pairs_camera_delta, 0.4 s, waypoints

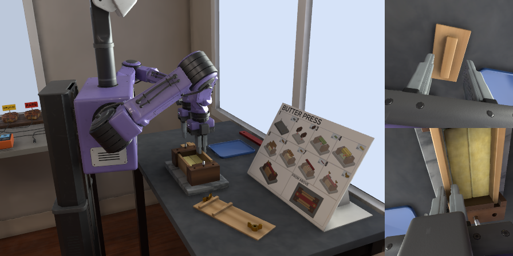R 34 83 1432, 3 94 33, -93 15 -34, 9. L -10 28 1670, 2 94 33, 93 -14 34, 46. Base. Camera 651, -3 -94 -33

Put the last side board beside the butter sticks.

R: position x=+1 y=+15 z=+6 rotation rx=+0.1 ry=+0.0 rz=-0.1 grip=-9 | L: position x=+0 y=+0 z=+0 | base forward=+0 left=+0 turn_left=+0.0
